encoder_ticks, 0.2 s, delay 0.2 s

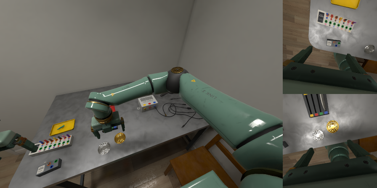R joints 94 5 -102 92 -120 93 -120, 410 37 167, 0 0 -100, 0 -100 0, 110. L joints 50 69 -44 106 117 -119 71, 425 406 190, 0 0 -100, 0 -100 0, 110. Torso joints 372. Base. Head -19 40. Camera 135 -28 618, 72 -25 -64, -32 -95 0
3116,2108,885,3095,687,3104,677,110,2616,2828,1549,3251,3375,691,2850,110,372,0,0,2048,1832,2503

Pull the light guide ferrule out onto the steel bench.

3117,2106,885,3095,686,3104,678,110,2615,2829,1550,3251,3374,693,2848,110,372,13,-1,2048,1833,2503
